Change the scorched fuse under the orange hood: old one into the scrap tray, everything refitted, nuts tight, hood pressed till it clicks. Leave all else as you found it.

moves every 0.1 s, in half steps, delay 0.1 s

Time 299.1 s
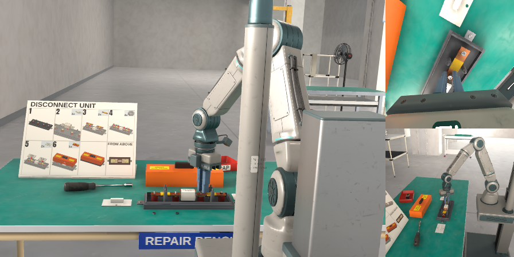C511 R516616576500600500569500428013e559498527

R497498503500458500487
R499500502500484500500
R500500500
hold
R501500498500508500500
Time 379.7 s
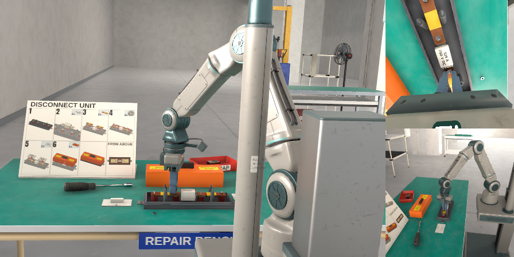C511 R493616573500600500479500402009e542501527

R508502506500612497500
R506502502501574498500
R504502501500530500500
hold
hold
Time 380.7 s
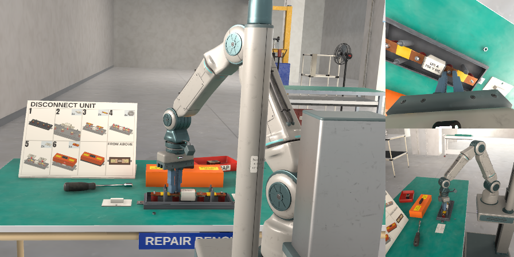C511 R494616574500600500420499440012e538501524

R497500497502394501500
R497500495499390502500
R500500494500390500500
R502500494500390500500
R505500494502388501500e519500508
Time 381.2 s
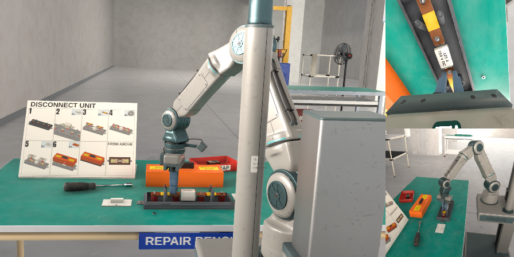C511 R493616573500600500495500400013e543501528

R507500495500388503500e519500508
R505498494500390500500e521502512
R505498497500396500500e523502517
R504500498500424500500
R506500502500458500487
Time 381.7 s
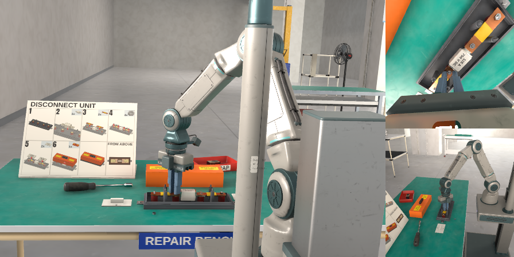C511 R494616571500600500581500441013e548502531

R506500505500482500500
hold
hold
hold
hold
R502500507501548498500
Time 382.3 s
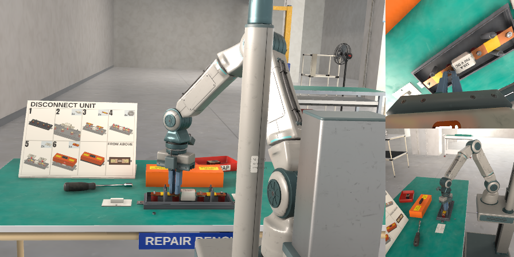C511 R494616571500600499591500459009e549502532

R501502508501594498500
R501502508501616498500
R502502510500618497500
R502502510500618497500
R504502508500612497500
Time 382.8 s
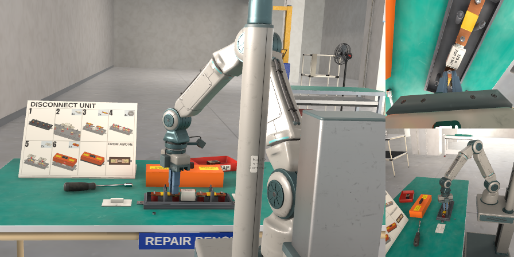C511 R493616572499600499542500409009e545501529

R505502507501574498500
hold
R506502502500508497500
hold
hold
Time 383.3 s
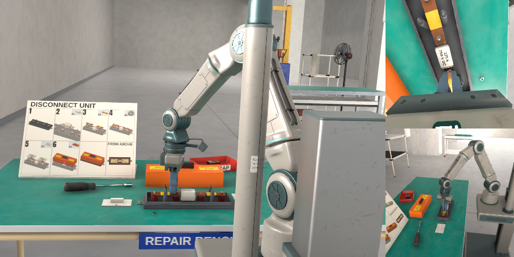C511 R493616573499600500491500400009e542501527

R506502502500528500500
R507502504500552500500
R507502504500562497500
R506502502500556497500
R506502502500536497500
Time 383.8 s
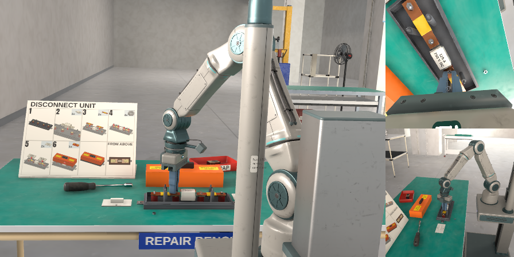C511 R493616573499600500464500407009e541501526

hold
hold
R506502500498528499500
R507502501498554499500
R507502501498562499500
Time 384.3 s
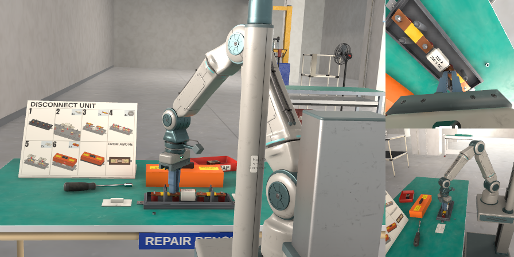C511 R493616574500600500446500416009e540501525

R507502501498554499500
R506502500500536497500
hold
hold
hold
